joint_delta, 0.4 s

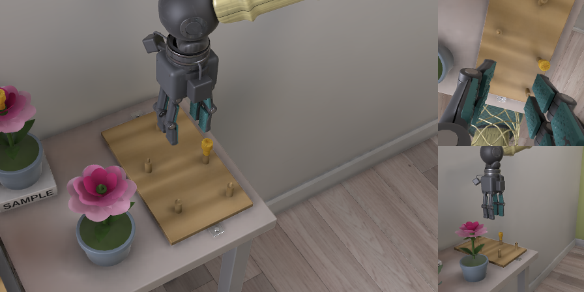R joints 151 37 38 115 -50 -69 67, 629 -194 168, 0 1 -100, -33 -95 -1, 48. Torso joints 408. Camera 188 337 951, 36 -52 -77, -77 -64 7

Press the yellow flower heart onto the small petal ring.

R488553443529431529483496
